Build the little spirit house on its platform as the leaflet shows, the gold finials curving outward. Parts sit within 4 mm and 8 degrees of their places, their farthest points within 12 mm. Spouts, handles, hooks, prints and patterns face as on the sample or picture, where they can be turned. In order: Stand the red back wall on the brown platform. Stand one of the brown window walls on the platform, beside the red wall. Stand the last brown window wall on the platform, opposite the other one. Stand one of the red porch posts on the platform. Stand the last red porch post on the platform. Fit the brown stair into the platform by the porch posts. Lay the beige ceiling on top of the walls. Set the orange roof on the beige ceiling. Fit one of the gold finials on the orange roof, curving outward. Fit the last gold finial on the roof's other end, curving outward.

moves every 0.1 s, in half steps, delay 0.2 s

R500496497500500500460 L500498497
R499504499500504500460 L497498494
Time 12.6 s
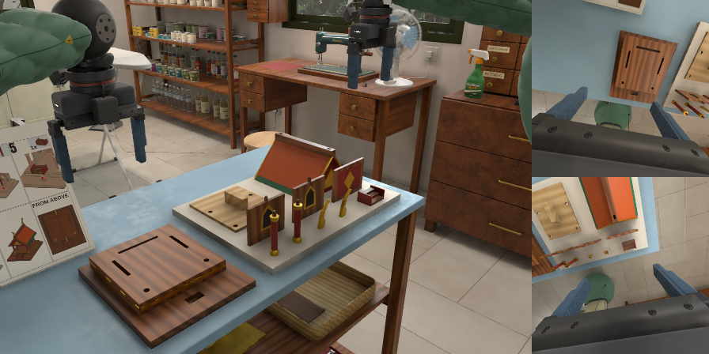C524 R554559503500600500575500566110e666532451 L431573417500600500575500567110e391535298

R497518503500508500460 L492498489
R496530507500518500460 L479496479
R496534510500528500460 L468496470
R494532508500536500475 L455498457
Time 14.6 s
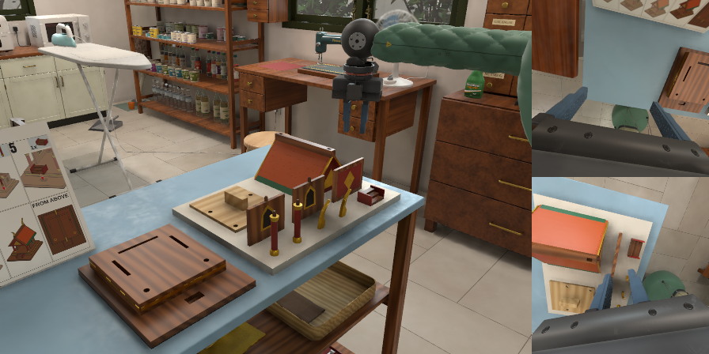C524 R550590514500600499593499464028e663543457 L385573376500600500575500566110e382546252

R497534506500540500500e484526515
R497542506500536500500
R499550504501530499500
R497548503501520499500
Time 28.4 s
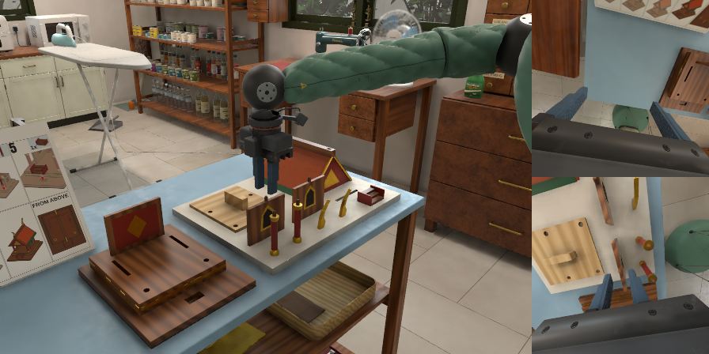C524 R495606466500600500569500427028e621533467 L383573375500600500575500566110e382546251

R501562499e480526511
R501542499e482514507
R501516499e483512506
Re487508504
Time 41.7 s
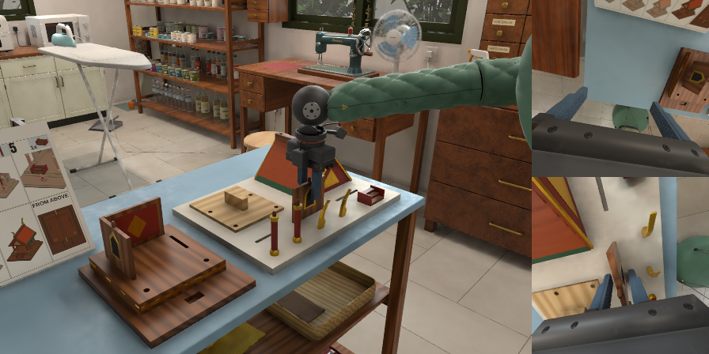C524 R521622490500600500569500428028e644548466 L384573375500600500575500567110e382546251

hold
R501498499
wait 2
R501488499
R501474499
R499450499500498500500
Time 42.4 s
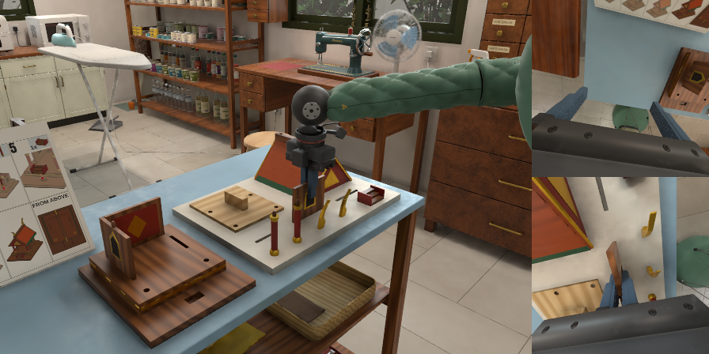C524 R521622490500600500569500428007e644548466 L384573375500600500575500567110e382546251

R494430494500494500500e483476500
R485416490500480500500e475468500
R473412484500468500500e465466501
R465422479500462500500e455472505
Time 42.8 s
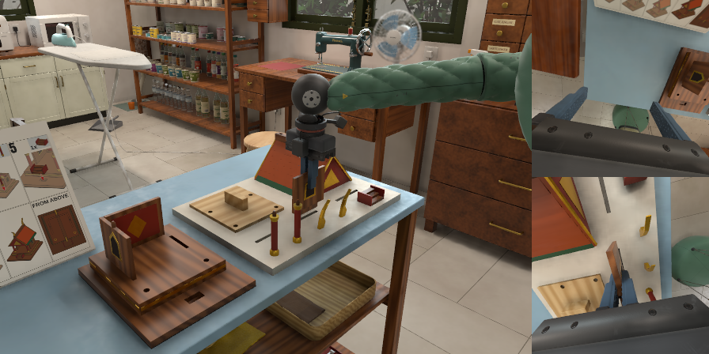C524 R520614490500600500570500429007e644546466 L384573375500600500575500566110e382546251

R455430474500460500500e448470507
R449442471500460500500e441472508
R442450470500460500500e435474508
R441458469500460500500e432478508
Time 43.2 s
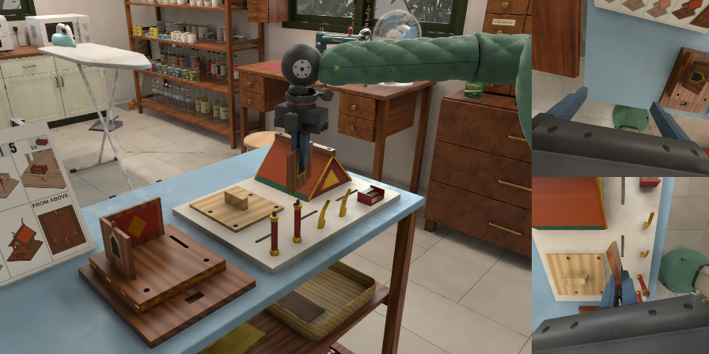C524 R515600487500600500584500445007e639539465 L384573375500600500575500567110e382546251

R435462466500458500500
R435470466501460501500
R434474464501460501500
R432476463500460500500e421486505
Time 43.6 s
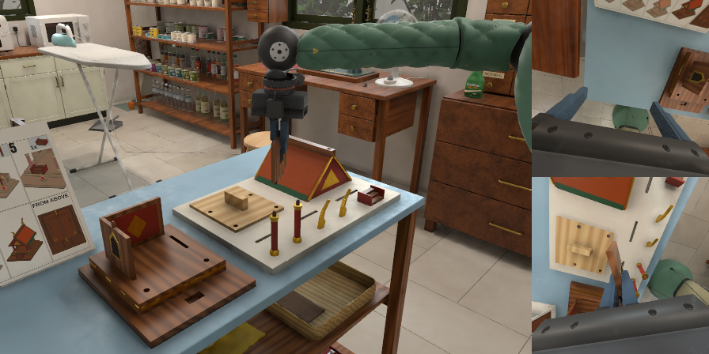C524 R501590480500600500597500475007e627534466 L384573375500600500575500566110e382546251

R432478463500460500500e419486504
R431482461500460500500e419490504
R434484464500460500500e421496502
R434488464499460501500e419498501
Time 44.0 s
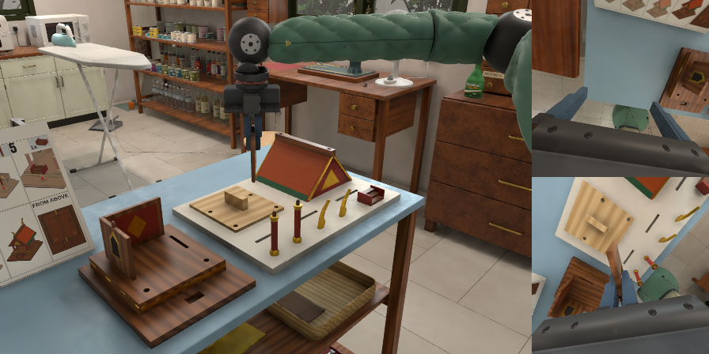C524 R489586474500600500600500500007e614530467 L384573375500600500575500566110e382546251

R432488463500460503500
R434492464501462501500
R432496463500460500500
R431504464500460500500e415510497
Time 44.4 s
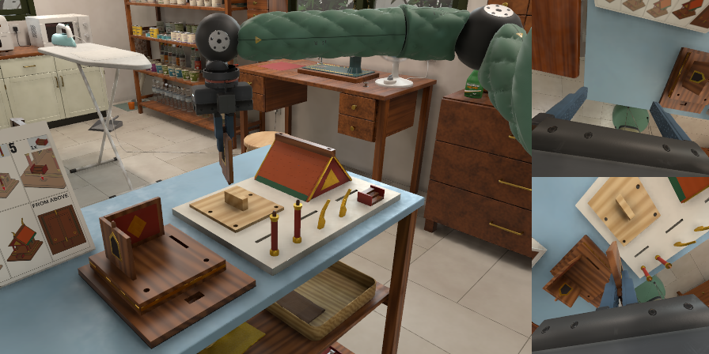C524 R473583465500600500595500531007e600529466 L383573375500600500575500566110e382546251

R434510464500460500500e418510494
R439524467501464501500e422518495
R446540471500470503500e432530500
R466564483499482501500e449540505
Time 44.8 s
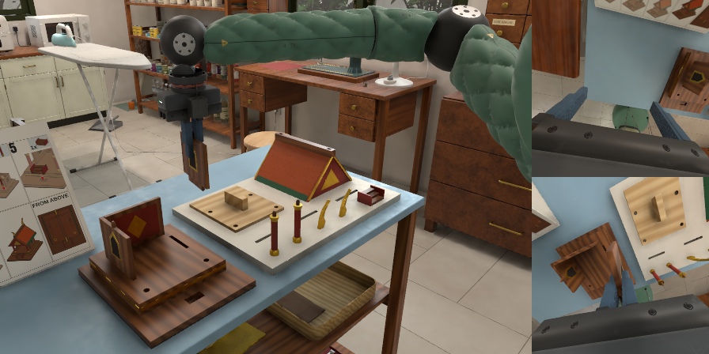C524 R458584458500600500582500557007e585529465 L383573375500600500575500566110e382546251

R486582491500492500500e465546510
R499590499e479550513
R501586499e482550513
R503562497e483538508
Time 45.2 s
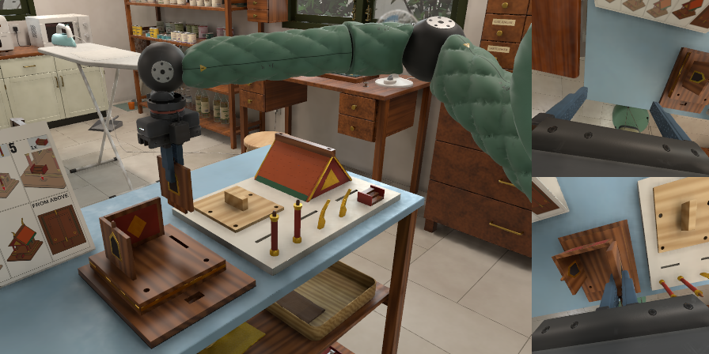C524 R450597454500600500573500569007e577535466 L383573375500600500575500566110e382546251

R504536499e484524504
R503514500
hold
R503496500
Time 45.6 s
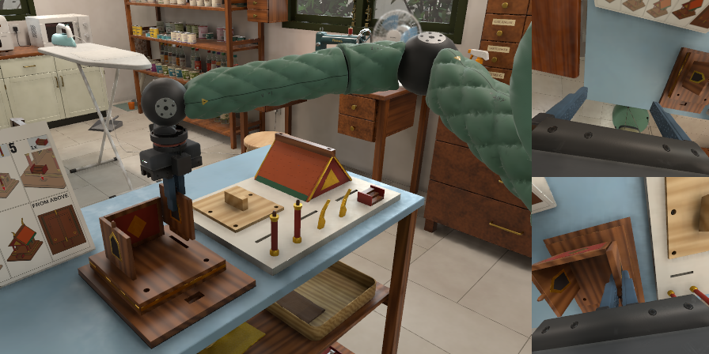C524 R450611453500600500573500569007e575540467 L383573375500600500575500567110e382546251

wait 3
R504496501
hold
R506498500
hold
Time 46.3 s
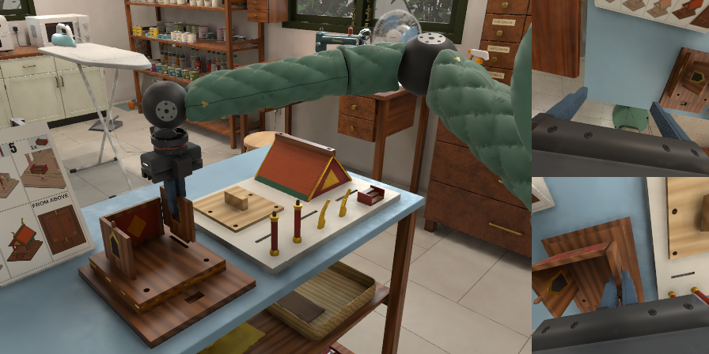C524 R450611454500600500573500569007e576541468 L383573375500600500575500566110e382546251

R503498500
R503496500500498500500
R501498499
R499502496
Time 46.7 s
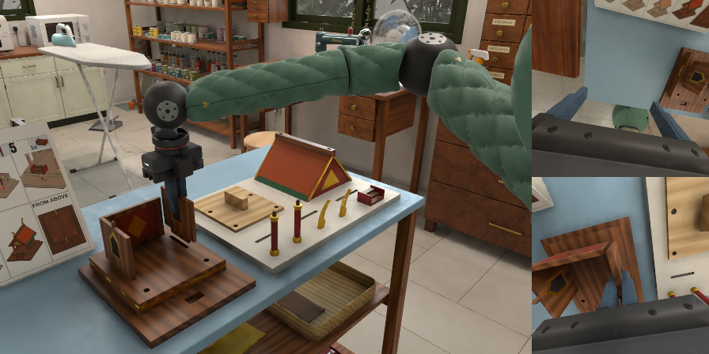C524 R450611454500600500573500569007e576541468 L383573375500600500575500566110e382546251

R496506496499500501500
R497510497
R501512499
R501514499
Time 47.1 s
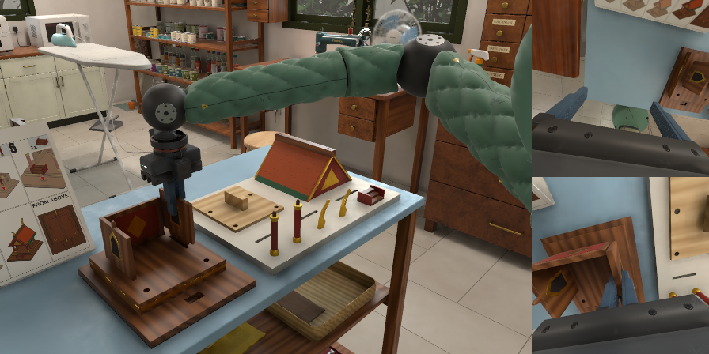C524 R449613453500600500572500569007e575542468 L383573375500600500575500566110e382546251

R503514500
R503516500
R503518500
R503520500
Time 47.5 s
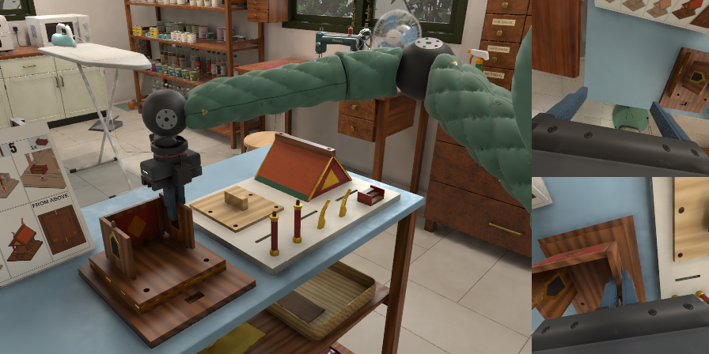C524 R449615453499600500572501569007e575543468 L383573375500600500575500566110e382546251

R503518500
hold
hold
R503506500
R503500500500500500517
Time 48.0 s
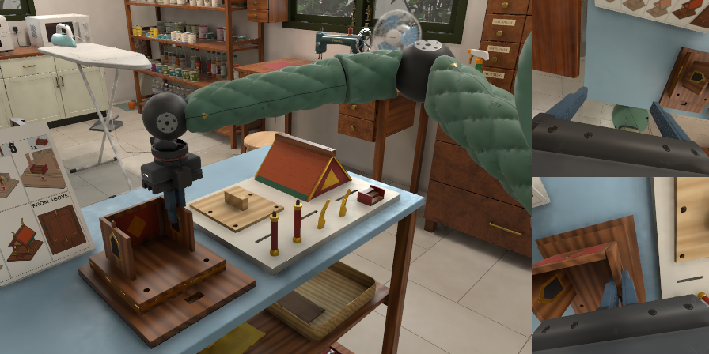C524 R449617453499600500572501569007e574544468 L383573374500600500575500566110e382546251

R503498500
hold
hold
R503492497
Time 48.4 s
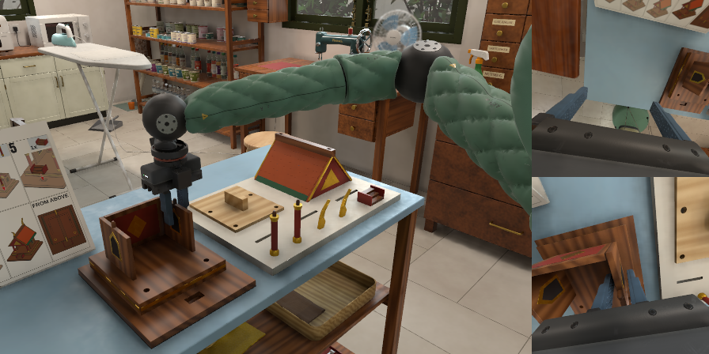C524 R449617453500600500572500569024e575544468 L383573375500600500575500566110e382546251

R504482499
R503468500e490492496
R503442500e490482493
R503420500e493472490
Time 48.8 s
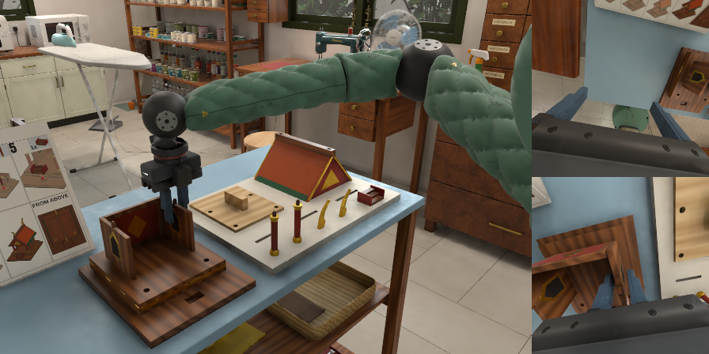C524 R449615453500600500572500569024e575544468 L383573375500600500575500566110e382546251

R510416499e500472492
R523430497e509478494
R552446496e535486502
R581458493500500500516e564492507
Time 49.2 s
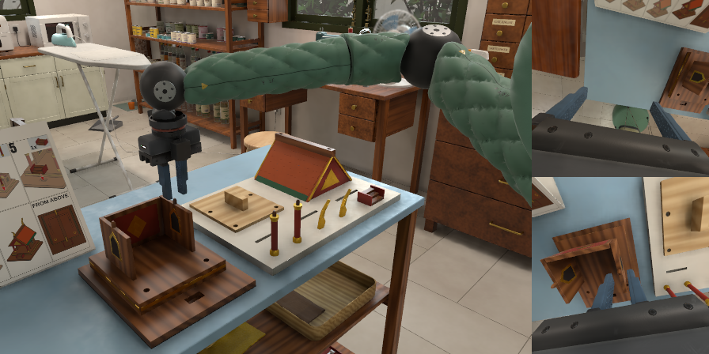C524 R450601453499600500572501569024e576537467 L383573374500600500575500566110e382545251

R602470492e581498510
R610480489e588504509
R613490489e592510508
R612500488e590516506
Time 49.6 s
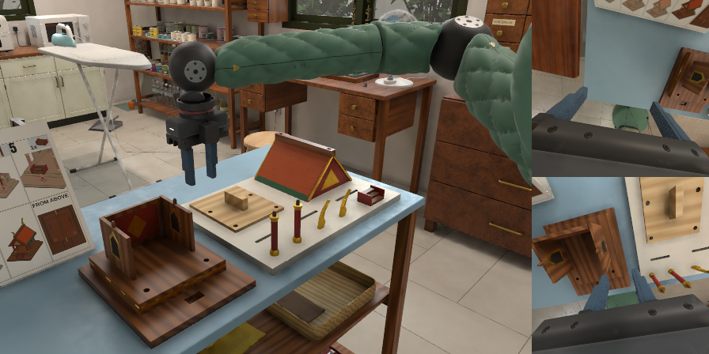C524 R467593452499600500572500569040e590534468 L384573375500600500575500566110e382545251

R610512489e592522505
R603526491500500497500e582528503
R585546492e564536505
R562556495e542538506
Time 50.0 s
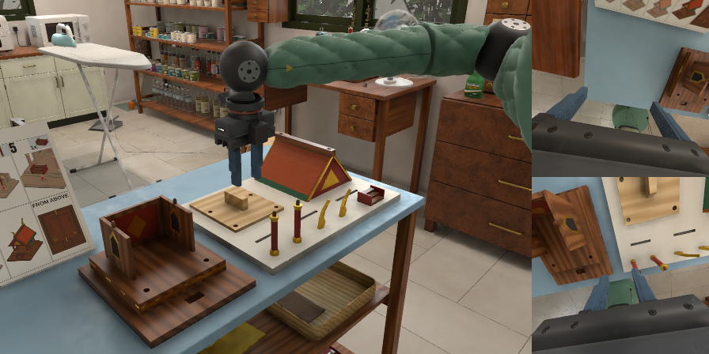C524 R486594450499600500572500569040e612535469 L383573374500600500575500567110e382546251

R534552497e518532507
R514538497e500520506
R506518497
R503504497
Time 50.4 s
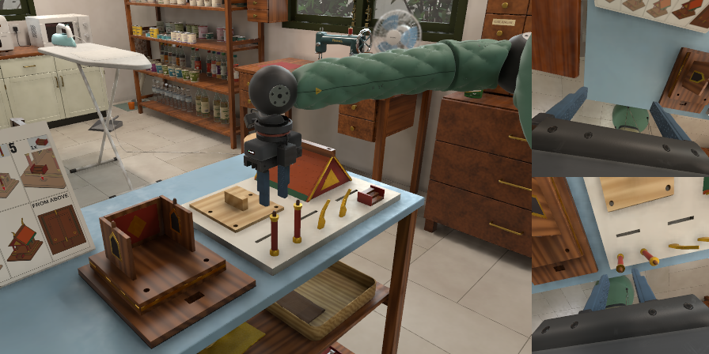C524 R499605449500600500572500569040e624541469 L384573375500600500575500567110e382546251

hold
hold
hold
hold
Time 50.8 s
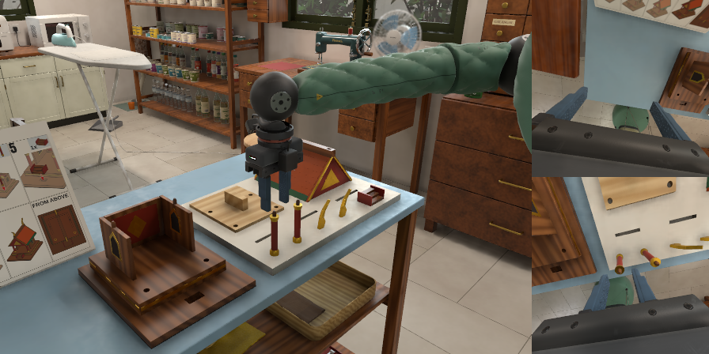C524 R500607449500600500572499569040e624542469 L383573375500600500575500566110e382546251

R499498499
hold
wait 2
R503510500499502501500
R503524500
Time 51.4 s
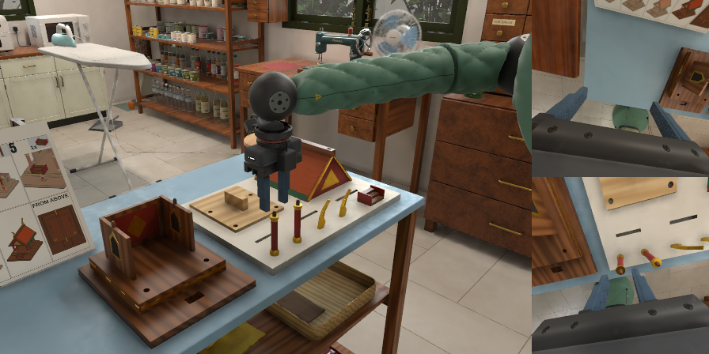C524 R499607449500600500572499569040e624542469 L383573375500600500575500566110e382546251

R503544500
R501554499e486522508
R501550499
R501530499
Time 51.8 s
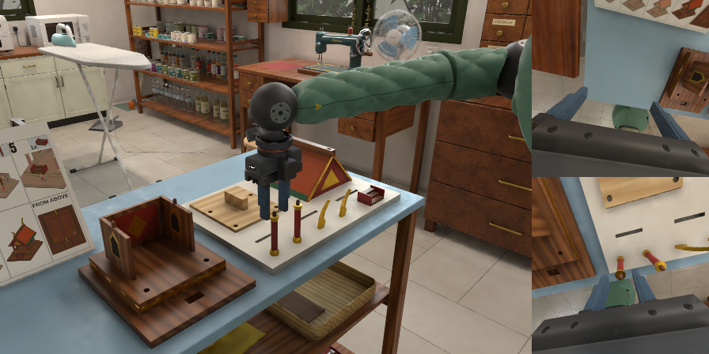C524 R499612449500600500573500569040e624545470 L383573375500600500575500567110e382546251

R503514500
hold
R501498499
R501496499500500500460
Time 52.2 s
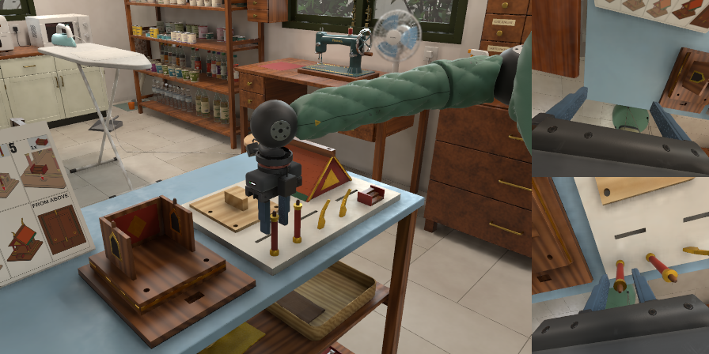C524 R499620449500600500573500569040e623548471 L383573375500600500575500566110e382546251

hold
hold
R501498499
hold
hold
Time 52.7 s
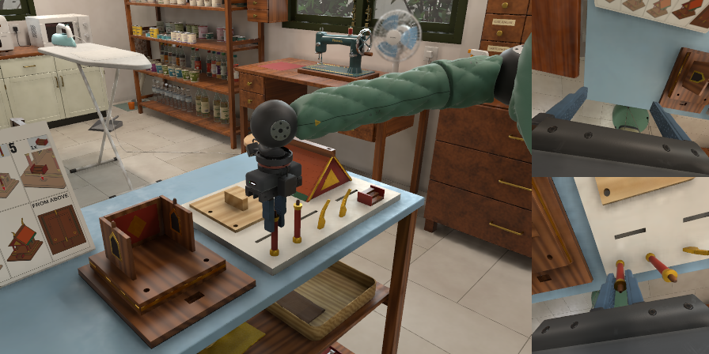C524 R499620449500600500573500569018e623548471 L383573375500600500575500566110e382546251

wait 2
R501488499
R501476499
R497456497
R493442493e483478497
R472432480e460466497
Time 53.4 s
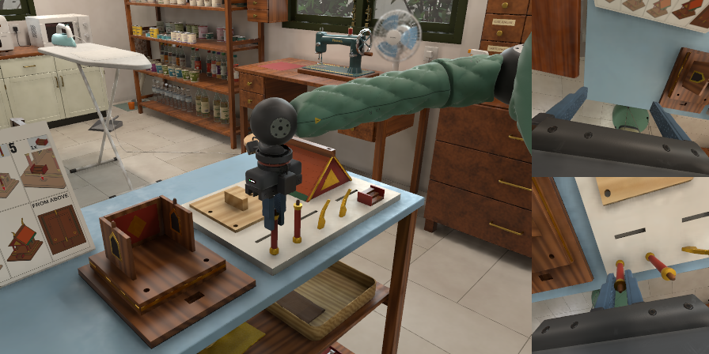C524 R499618449500600500573500569018e623547471 L383573375500600500575500566110e382546251

R449434466e434462498
R425442453e407466499
R414456447e395468497
R408466441e385470492
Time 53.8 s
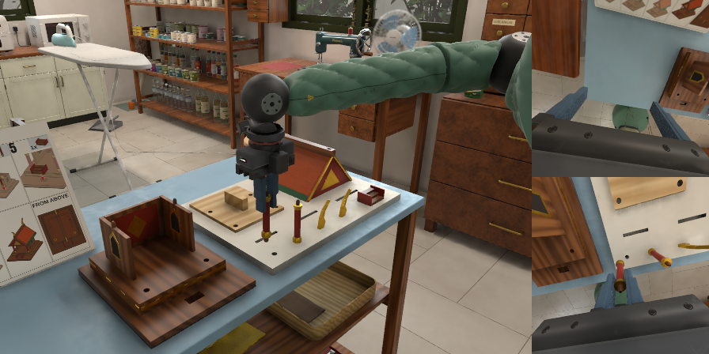C524 R494605445500600500573500569018e617540470 L384573375500600500575500567110e382546251

R407472440e383476489
R407478440e383482487
R406482439e381486482
R407490440e384492480
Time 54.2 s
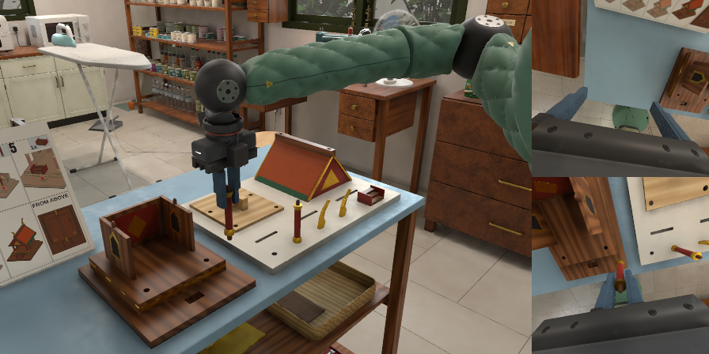C524 R475598434501600500573500569018e597533468 L383573375500600500575500566110e382546251

R407498440e383496475
R410512443
R417524447
R441542463500500500500
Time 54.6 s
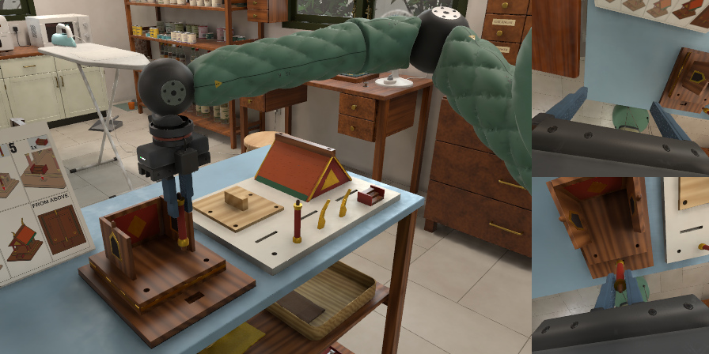C524 R456596422501600500573500569018e574529463 L383573375500600500575500566110e382546251

R465550479
R489544491e467526498
R499528496
R504510499
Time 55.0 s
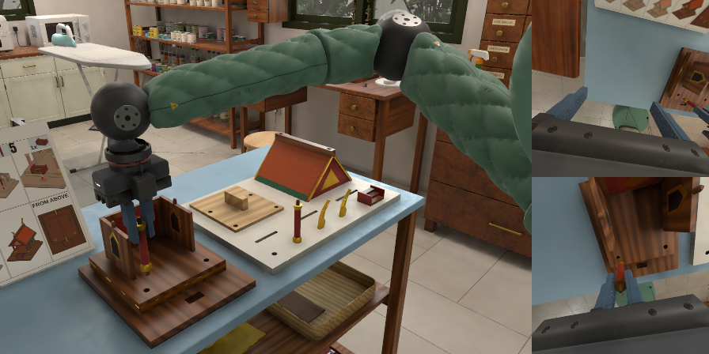C524 R442604413501600500573499569018e559532460 L383573375500600500575500566110e382545251

R504504499
hold
hold
hold
